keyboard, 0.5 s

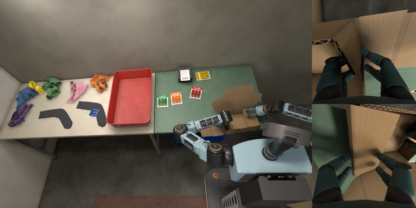R 501 1306 638, -36 89 27, -93 -32 -19, 58, tips 19 -37 131, 19 37 131, -19 37 131, -19 -38 131. L 286 1370 600, 2 97 24, -100 1 4, 0, tips 20 -2 127, 19 -15 127, -19 -7 126, -19 7 125. Base. Camera 1390, -13 85 51, 99 15 0

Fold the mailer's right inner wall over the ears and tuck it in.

R> a1 w1 x1
